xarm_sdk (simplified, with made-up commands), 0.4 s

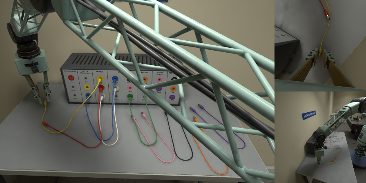R 797 750 43, 5 2 -100, -42 91 0, 22. Base. Camera -8 254 619, 84 2 -55, 3 -100 0
arm.set_servo_cartesian([796.6, 749.9, 43.4, 180.0, 3.0, -155.5])
arm.set_gripper_position(106)
base.move(0.0, 0.0, 0.0)

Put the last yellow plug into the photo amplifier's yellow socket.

arm.set_servo_cartesian([795.5, 749.7, 25.4, 180.0, 3.0, -156.3])
base.move(0.1, 0.0, 0.0)
